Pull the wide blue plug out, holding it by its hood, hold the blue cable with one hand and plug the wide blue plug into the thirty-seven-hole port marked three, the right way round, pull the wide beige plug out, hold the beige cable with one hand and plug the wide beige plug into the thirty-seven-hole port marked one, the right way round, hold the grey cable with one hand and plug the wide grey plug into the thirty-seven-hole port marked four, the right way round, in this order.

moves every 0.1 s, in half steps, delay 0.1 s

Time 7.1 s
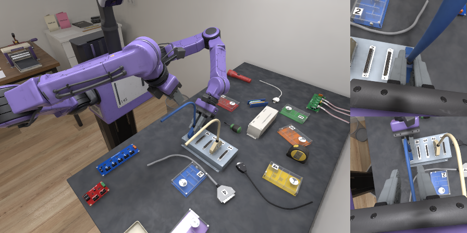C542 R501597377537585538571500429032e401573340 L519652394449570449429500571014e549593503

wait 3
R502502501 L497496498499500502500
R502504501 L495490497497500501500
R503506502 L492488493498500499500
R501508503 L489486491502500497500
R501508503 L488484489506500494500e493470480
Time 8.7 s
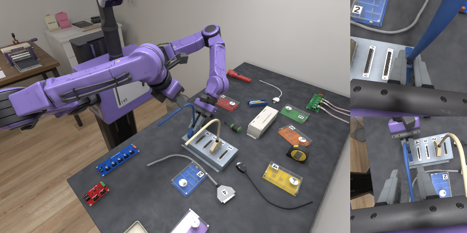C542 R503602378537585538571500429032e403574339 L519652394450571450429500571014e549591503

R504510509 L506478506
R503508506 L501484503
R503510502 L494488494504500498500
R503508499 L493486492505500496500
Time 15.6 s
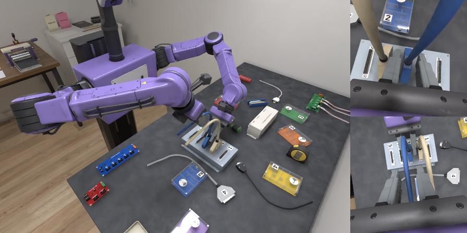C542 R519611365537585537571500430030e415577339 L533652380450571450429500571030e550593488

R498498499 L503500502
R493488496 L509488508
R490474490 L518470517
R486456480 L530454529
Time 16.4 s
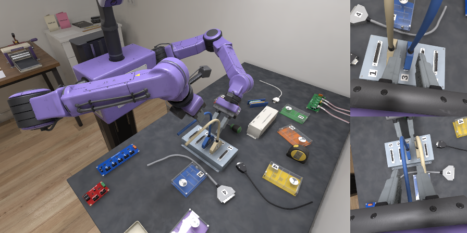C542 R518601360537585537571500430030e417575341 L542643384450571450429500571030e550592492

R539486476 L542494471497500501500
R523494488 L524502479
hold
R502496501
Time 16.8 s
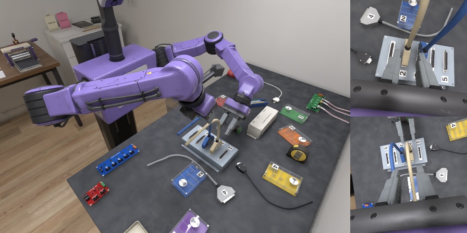C542 R524600357537585538571500430030e422575343 L547642380449570449429500571030e550592488

R500498500
hold
hold
L498504496
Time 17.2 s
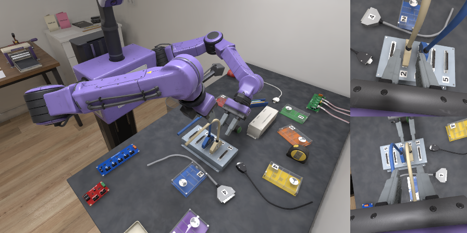C542 R524599357537585537571500430030e422574343 L547642380450570449429500571030e550593487

L492514491
R501500498 L484526484501500503500
L478536478
L475538474
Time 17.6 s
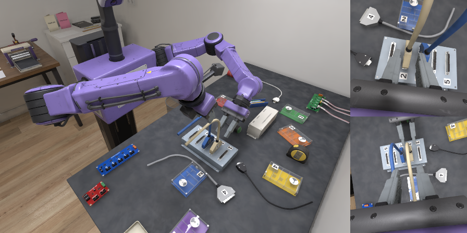C542 R524599357537585537571500430030e422575343 L545645378449569449429500571030e550594485

R501500498 L475538474
L476532477
L479528481
L485520487
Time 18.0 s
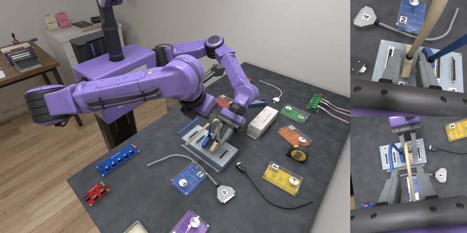C542 R524599357537585537571500430030e423575343 L541651374449569450429499571030e550596482

hold
hold
R500500500
L500500500500500500470
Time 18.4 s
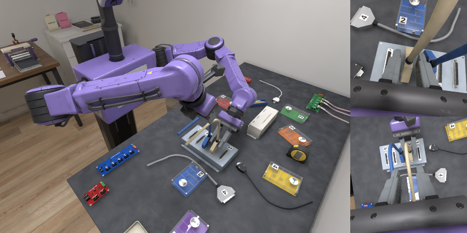C542 R524599357537585537571500430030e423575343 L540652373449569449429499571030e550597481

hold
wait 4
R502502501 L498494496498500499500
L496490495
R502506504 L492488493
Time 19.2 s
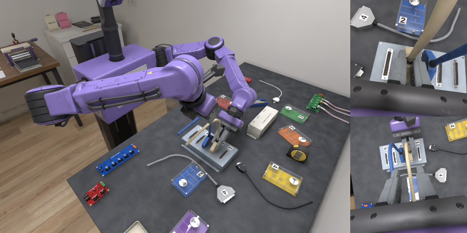C542 R524599357537585537571500430030e423575343 L540652373449569449429499571014e550597481

R502506504 L490484490502500497500
R501508505 L488484489505500491500
R500510504501502498500 L488482489509500489500e488468481
R500512504 L492482491e489472487
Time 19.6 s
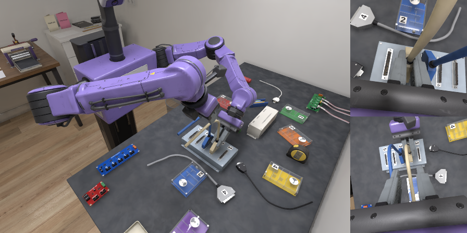C542 R525601357537585537571500430030e423575343 L540652372451572452429499571014e550594479

R500512504 L496484495
R501512505 L502482504495500501500
R503512506 L508482509490500506500
R503512506 L512480511485500510500
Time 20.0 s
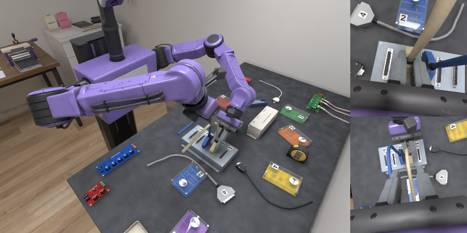C542 R526603358538585537570500429030e423576342 L540652372453575454429499571014e549593478

R504510509 L512478511483500513500
R505510512 L509478508486500513500
R506510510 L506476506491500508500
R504508509 L503476502496500502500
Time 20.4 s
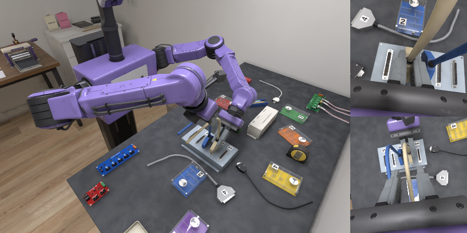C542 R527605359538585537570500429030e424577342 L541650373447567448429500571014e551596482

R504508505 L495484497501500498500
R502506501 L492486493505500496500
R500506500 L494484494506500494500
L497488498505500496500
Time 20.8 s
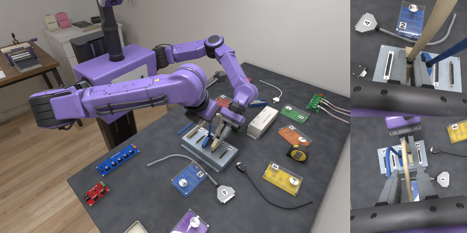C542 R527606360538585537570500429030e424577342 L541647373448567448429500571014e550595482

hold
hold
R502500501500500500470
hold
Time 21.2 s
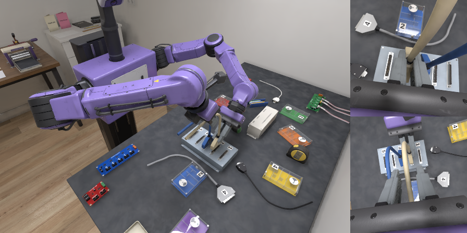C542 R527607360538585537570500429030e424577342 L541646373449569449429500571014e550593481

hold
hold
hold
hold
R508500491 L508498491
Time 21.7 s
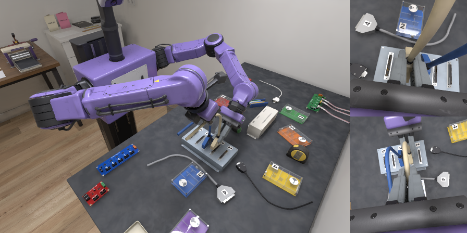C542 R527607360538585537570500429008e424577342 L540646373449569449429500571014e550593481

R518500480 L519498479
R533502466 L533502466
R539508460 L539508460
R533516466 L533516466
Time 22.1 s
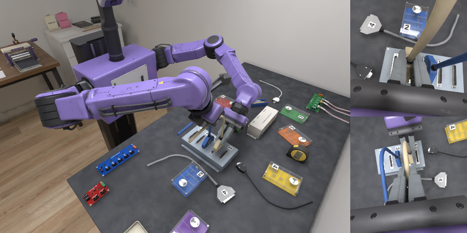C542 R531607356538585538570500429008e429578343 L545646368449569449429500571014e549595476

R522524478500500500500 L522522478
R509518492 L509518492
hold
hold
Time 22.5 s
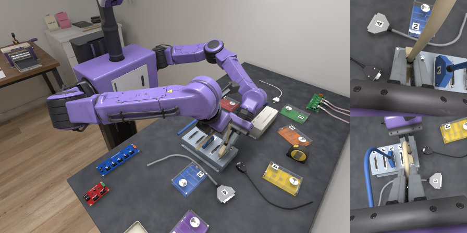C542 R534610353538585538570500429008e432580344 L547649366449569449429500571014e549598472

hold
R500500500 L500500500
hold
R500502500 L500502500
R500506500 L500504500
R500508500 L500508500
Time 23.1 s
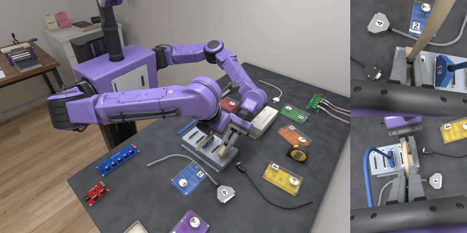C542 R534610353538585538571500429008e432580344 L547650366449569449429500571014e549598472

R500508500 L500510500
R500508500 L500510500
R500506500 L500512500
R500506500 L500514500501500498500
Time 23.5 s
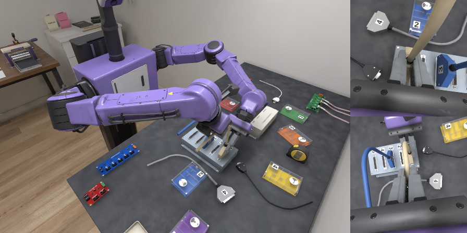C542 R534612353538585538571500429008e432581343 L547651366449569449429500571014e549598472

L498518499
R501506498 L498522499503500499500
L498526499
R501506498 L499532497504500500500
